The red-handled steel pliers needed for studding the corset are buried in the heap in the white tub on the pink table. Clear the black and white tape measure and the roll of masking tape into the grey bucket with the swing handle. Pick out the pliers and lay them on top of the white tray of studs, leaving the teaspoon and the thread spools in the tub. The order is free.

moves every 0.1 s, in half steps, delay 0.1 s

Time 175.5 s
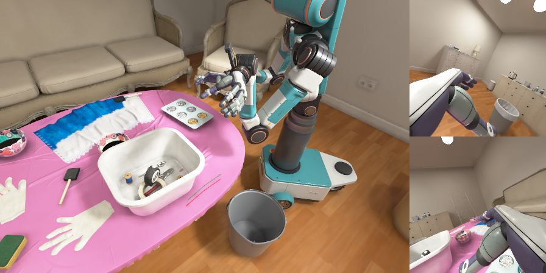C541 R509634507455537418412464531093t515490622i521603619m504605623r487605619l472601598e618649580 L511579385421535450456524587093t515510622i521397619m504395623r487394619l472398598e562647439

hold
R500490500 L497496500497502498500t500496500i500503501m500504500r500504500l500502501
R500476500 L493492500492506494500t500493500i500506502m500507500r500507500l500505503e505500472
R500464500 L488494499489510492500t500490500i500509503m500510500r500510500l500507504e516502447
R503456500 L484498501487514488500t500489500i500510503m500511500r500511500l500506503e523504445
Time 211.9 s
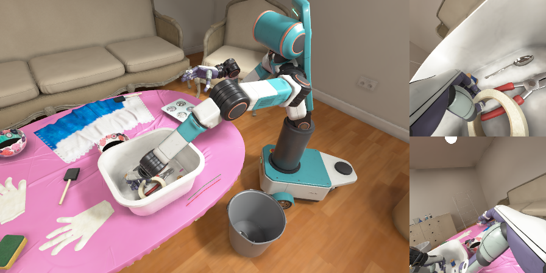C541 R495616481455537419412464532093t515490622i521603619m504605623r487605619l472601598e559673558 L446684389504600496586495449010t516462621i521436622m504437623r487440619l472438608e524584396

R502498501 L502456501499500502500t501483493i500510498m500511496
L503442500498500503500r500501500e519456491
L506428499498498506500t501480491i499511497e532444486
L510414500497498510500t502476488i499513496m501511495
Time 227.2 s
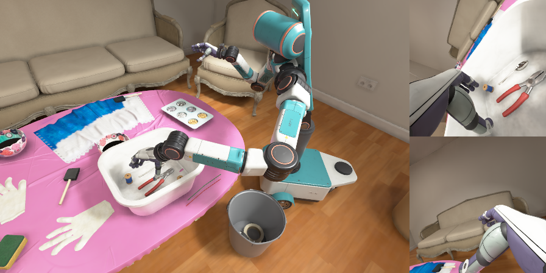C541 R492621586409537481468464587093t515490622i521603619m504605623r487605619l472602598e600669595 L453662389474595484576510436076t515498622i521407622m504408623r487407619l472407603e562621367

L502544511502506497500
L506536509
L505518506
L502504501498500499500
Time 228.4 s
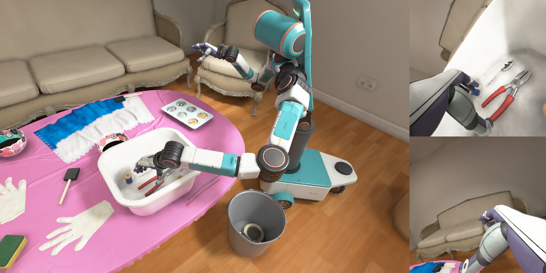C541 R492621586409537481467464587093t515490622i521603619m504605623r487605619l472602598e600669594 L455675395482598489573506432076t515498622i521407622m504408623r487407619l472407603e559626370

L518522530508500479500
L515536528506500482500
L512542518504500488500
L506542509502498494500
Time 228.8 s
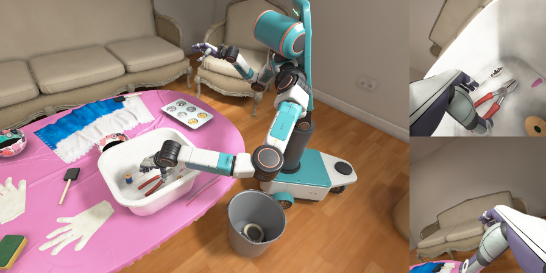C541 R492621586409537481468464587093t515490622i521603619m504605623r487605619l472602598e600669594 L458682401495600493573499432076t515498622i521407622m504408623r487407619l472407603e556629372

R500498500 L502536501
L500528500
L500518500
L500506500
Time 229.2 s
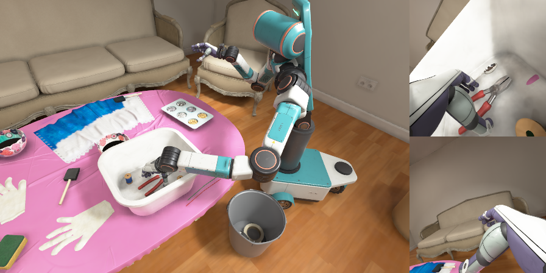C541 R492621586409537481468464587093t515490622i521603619m504605623r487605619l472602598e600669594 L459688401496600493574498433076t515498622i521407622m504408623r487407619l472407603e556632373

hold
hold
Lt500497501i500503501m500503500r500504500l500503501
Lt500496501i500505501m500504500r500505500l500504502
Lt500496500m500504500r500505500
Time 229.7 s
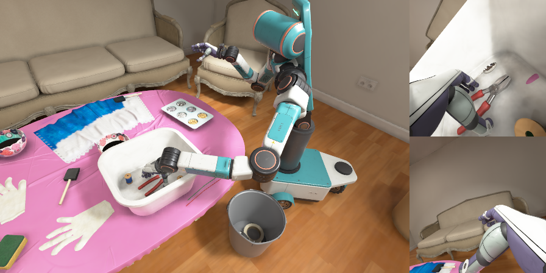C541 R492621586409537481468464587093t515490622i521603619m504605623r487605619l472602598e600669594 L458689401496600493574498433073t515497622i521409622m504409623r487409619l472409603e556632374

Lt500497500i500505501m500505500r500505500
Lt500497500i500504500m500505500r500505500l500503501
R502500501 L499500502t500497500m500505500r500505500l500504501
Lt500497500i500502500m500505500r500505500l500504501
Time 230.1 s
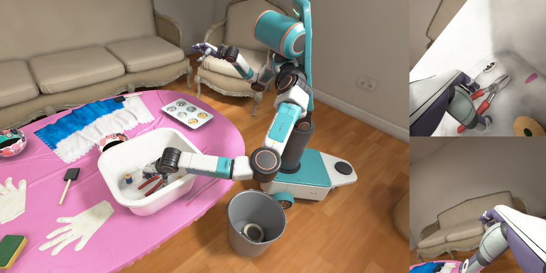C541 R492621585409537481467464587093t515490622i521603619m504605623r487605619l472602598e600669594 L459689400496600493574498433064t515493622i521414623m504414623r487414619l472412605e556632373

Lt500497500i500504500m500505500r500505500l500503501
R500498500 Lt500497500i500505500m500506500r500505500l500501500
Lt500496500i500503500m500506500r500505500l500501500
Lt500496500i500503500m500506500r500505500l500502501
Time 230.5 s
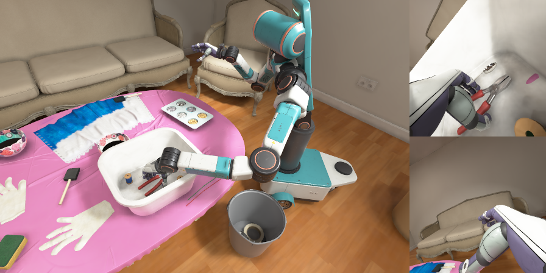C541 R492621586409537482468464587093t515490622i521603619m504605623r487605619l472602598e600669594 L458689401496600493574498433054t515489622i521420623m504421623r487421619l472416606e556632374

L503500500501500498500t500496500i500504500m500506500r500505500l500499500
Lt500496500m500506500r500505500l500499500
L501500498500500500500t500501500i500504500m501501500r501500500l500502501
Li500506500m501500499l500504501
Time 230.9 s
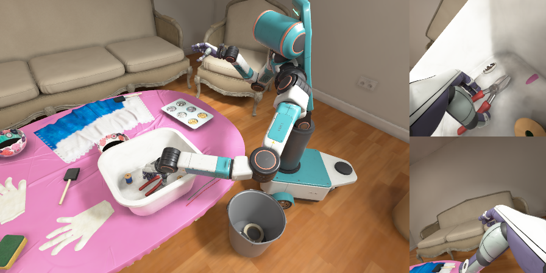C541 R492621586409537481468464587093t515490622i521603619m504605623r487605619l472602598e600669594 L459689401497600494574498433047t515486623i521423623m503424624r487425620l472416606e556632374

Li500506500r500499500l500505501
Lt500497499i500502499m500502499l501505501
Lt501484497i500507499m500506499r500502500l501507501
Lt502472493i499513498m500509498r500504499l500509501
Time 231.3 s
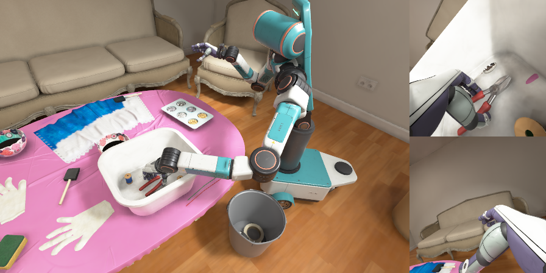C541 R492621586409537481468464587093t515490622i521603619m504605623r487605619l472602598e600669594 L459689401496600494574498433046t515486622i521426623m504425623r487424620l472422607e556632374

Lt503465489i499519496m500511497r500505499
L500492500m500511497
L500480500i500520496m500512497l500502500
L500460503500502503500
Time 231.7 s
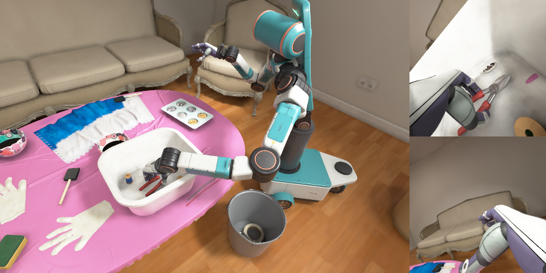C541 R492621586409537481468464587093t515490622i521603619m504605623r487605619l472602598e600669594 L459689401497600494574498433043t516483622i521426623m504426623r487426619l472430608e556632373

Re500496507 L499444504499504504500t501467489
L500430507498504506500
L502416511496506509500
L502404518494510515500e513462482
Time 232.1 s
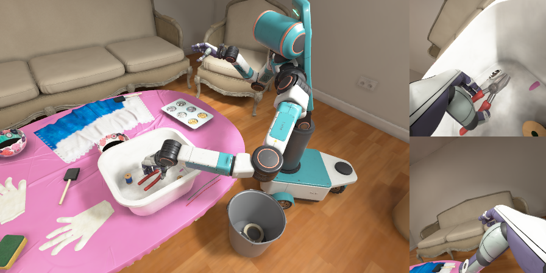C541 R492621586409537481468464587093t515490622i521603619m504605623r487605619l472602598e600669595 L458675402493599493572500430042t516483622i521426623m504426623r487426619l472431608e557627371

L502400528492512524500e514460481
L501404536492514529500
R503498502 L501412543491516530500
L500422547489516532500
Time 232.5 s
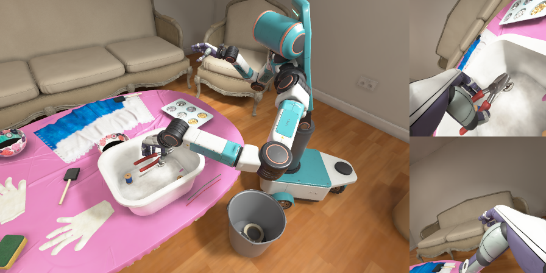C541 R492621586409537481468464587093t515490622i521603619m504605623r487605619l472602598e600669595 L458654408473596488564508424042t516483622i521426623m504426623r487426619l472431608e560619367

L504432550489516532500
R501500498 L505440555491518530500
L506444563492520529500
L509452576493522527500
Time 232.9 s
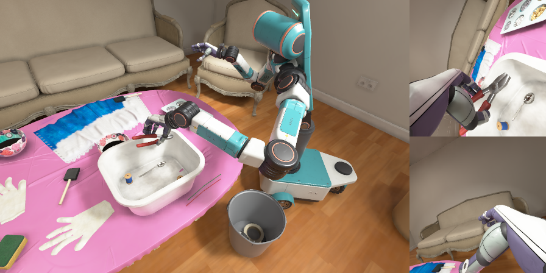C541 R492621586409537481468464587093t515490622i521603619m504605623r487605619l472602598e600669595 L458641418453587486552515416042t516483622i521426623m504426623r487426619l472431608e561618366

L514462589494526523500
L517476599496528516500
L521490601496528509500
R500498500 L523504601496526505500e459526530
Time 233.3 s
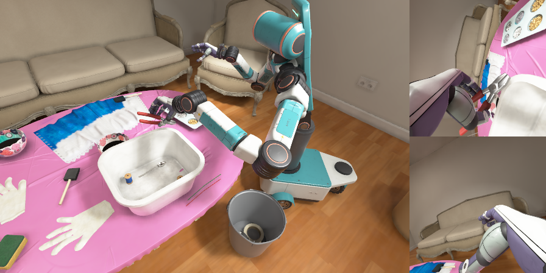C541 R492621586409537481468464587093t515490622i521603619m504605623r487605619l472602598e600669595 L460633438436577493533518407042t516483622i522426623m504426623r487426619l472431608e557621369

L523516601498526503500t500467489m501513496
L526526598499526502500
L525534595500526500500
L527538593498526499500
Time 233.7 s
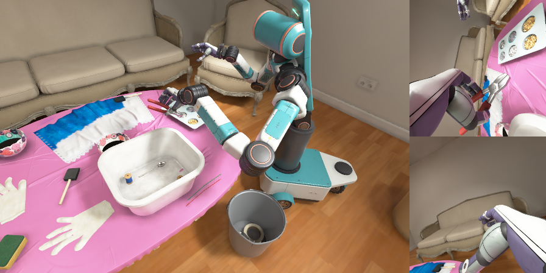C541 R492621586409537481468464587093t515490622i521603619m504605623r487605619l472602598e600669595 L466637463434575506511516402042t516483622i522426623m504426623r487426619l472431608e546630379

L527542593497524498500
L525542592496524492500
L526542590495524486500
L526540588494522481500
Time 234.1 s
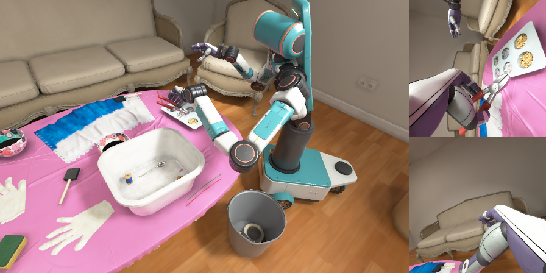C541 R492621586409537481468464587093t515490622i521603619m504605623r487605619l472602598e600669595 L472647484440578516492514401042t516483622i522426623m504426623r487426619l472431608e537638390

L522538585490522476500
L520532578487520473500
L517530572485518472500
L516532566485516472500
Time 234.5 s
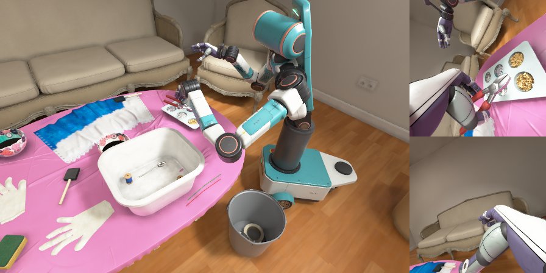C541 R492621585409537481467464587093t515490622i521603619m504605623r487605619l472602598e600669595 L477656502458589516479508403042t516483622i522426623m504426623r487426619l472431608e526640407

L514534562484516471500
L512538555485514472500
L509540549486510475500
L509546539487508481500
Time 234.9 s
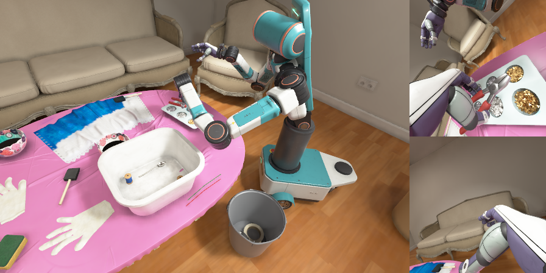C541 R492621586409537482468464587093t515490622i521603619m504605623r487605619l472602598e600669595 L481665515480598509469502405042t515483622i522426623m504426623r487426619l472431608e519640424

L509550531489508485500
L505550521492506487500
L503544512496502492500
L504534505e503506507
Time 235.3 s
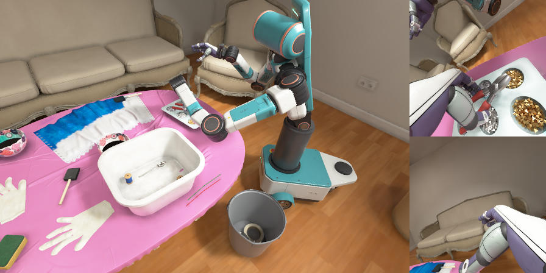C541 R492621586409537481468464587093t515490622i521603619m504605623r487605619l472602598e600669595 L483676521492600502464499407042t515483622i522426623m504426623r487426619l472431608e518642433

L500524503500500500500
L499512502
L502506501
hold
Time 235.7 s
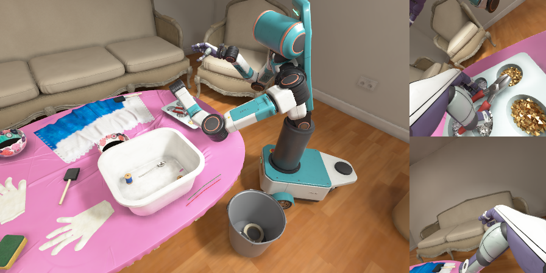C541 R492621586409537481468464587093t515490622i521603619m504605623r487605619l472602598e600669595 L483682522493600501464499407042t515483622i522426623m504426623r487426619l472431608e519643433

L501498498
hold
hold
hold
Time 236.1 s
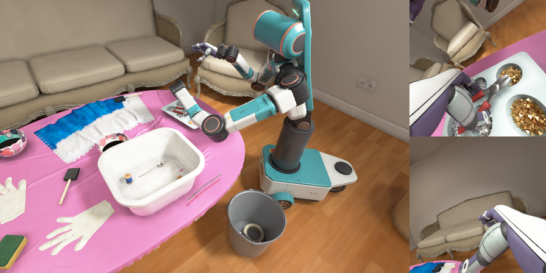C541 R492621586409537481468464587093t515490622i521603619m504605623r487605619l472602598e600669595 L483682522493600501464499407042t515483622i522426623m504426623r487426619l472431608e519643433

L500498500t501483496i499510498m500507498r501502500
R500498500 Lt499500500i500501500m500499500r500499500
R500498500 Lt500501500i500499500l500499500
hold
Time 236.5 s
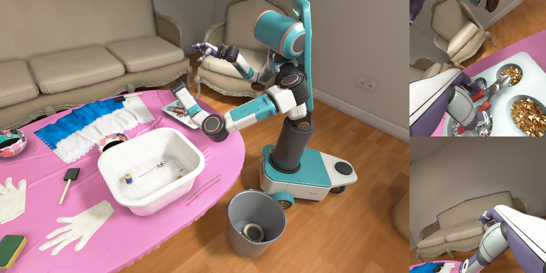C541 R492621586409537481468464587093t515490622i521603619m504605623r487605619l472602598e600669595 L483682522493600501464499407045t515485622i522425623m504424623r487425619l472431608e519643433

R500500497 Lt500500499i500499500m500499500r500499500l500498500
Lt500501500r500498500l500498500
Lt500505500i500495500m500495500r500494500l500495500
R503498502 Lt500506500i500493500m500493500r500490500l500488498
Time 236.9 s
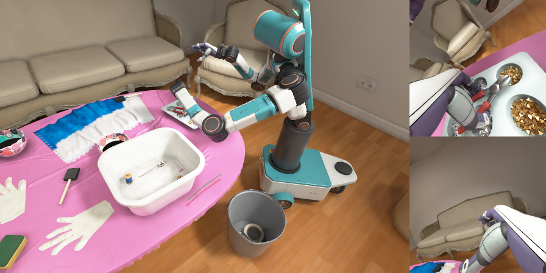C541 R492621585409537481467464587093t515490622i521603619m504605623r487605619l472602598e600669595 L483682522493600501464499407047t515486622i522424623m504423623r487424619l472429608e519643433

Lt500506500i500490500m500490500r500489500l500485497
Lt500506500i500490500m500490500r500490500l501489497
Lt500504500m500494500l500492498
Lt500502500i499497500l500495498
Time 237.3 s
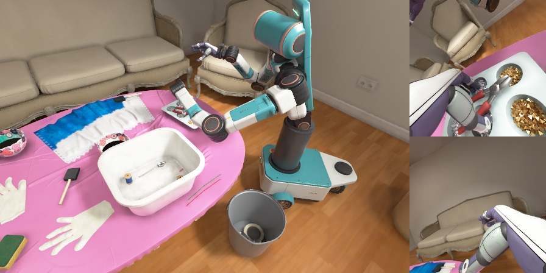C541 R492621586409537481468464587093t515490622i521603619m504605623r487605619l472602598e600669595 L483682522493600501464499407065t515493622i522413623m504413623r487413619l472415606e519643433

R500498500 L500490500
L500474500
L504456498500500503500
L508444496504500508500
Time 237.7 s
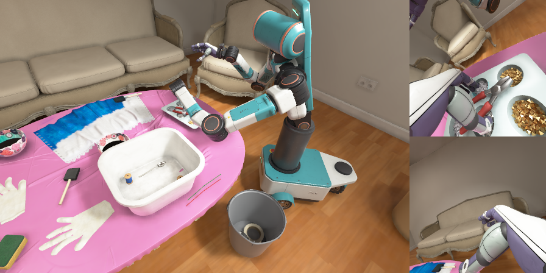C541 R492621586409537481468464587093t515490622i521603619m504605623r487605619l472602598e600669595 L483678522493600501464499407069t515495622i521411623m504411623r487410619l472410604e518641432

L514438491509500514500
L519434484515500521500
L524438483517500524500
L526450482518500526500
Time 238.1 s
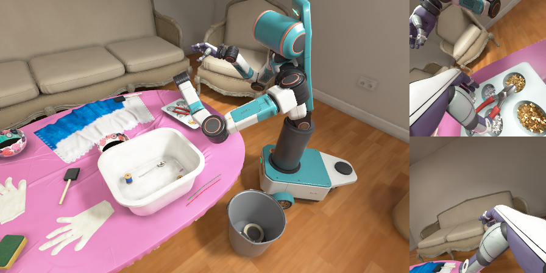C541 R492620585409537481467464587093t515490622i521603619m504605623r487605619l472602598e600669595 L485666520482598508464501407069t515495622i521411623m504411623r487410619l472410604e519640426

R502500501 L526460484518502526500
L523462485518502526500
L521468488515500523500
L518472488513500519500
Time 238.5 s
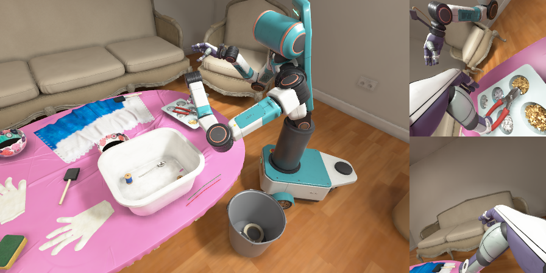C541 R492621586409537481468464587093t515490622i521603619m504605623r487605619l472602598e600669595 L490656517463590522463507408069t515495622i521411623m504411623r487410619l472410604e523641414

L515476489511500515500
L513478489509500514500
L510486493506500509500
R500498500 L505494496502500504500
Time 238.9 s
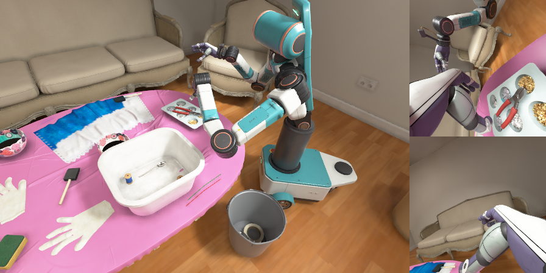C541 R492621586409537481468464587093t515490622i521603619m504605623r487605619l472602598e600669595 L493650515452582530462511408069t515495622i521411623m504411623r487410619l472410604e527642408

hold
hold
hold
hold
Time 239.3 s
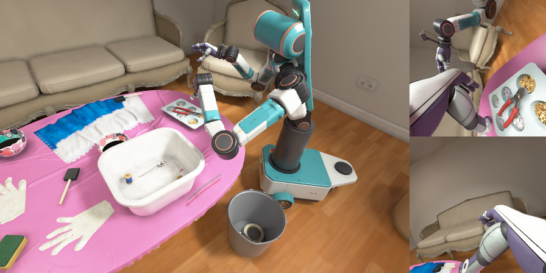C541 R492621586409537481468464587093t515490622i521603619m504605623r487605619l472602598e600669595 L494649514450581530462511408069t515495622i521411623m504411623r487410619l472410604e528643407

hold
hold
hold
R500500500 L500500500
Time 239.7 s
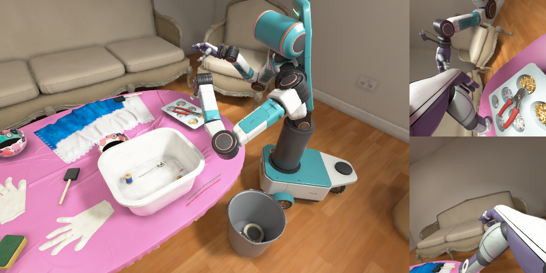C541 R493621586409537482468464587093t515490622i521603619m504605623r487605619l472602598e601669595 L494649514450581531461511408069t515495622i521411623m504411623r487410619l472410604e528643407

R498498499 L498498499
hold
hold
hold
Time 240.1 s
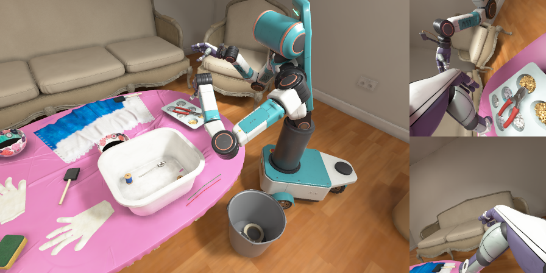C541 R492621586409537481467464587093t515490622i521603619m504605623r487605619l472602598e600669595 L493649514450581530462511408069t515495622i521411623m504411623r487410619l472410604e528642407

R503500500
hold
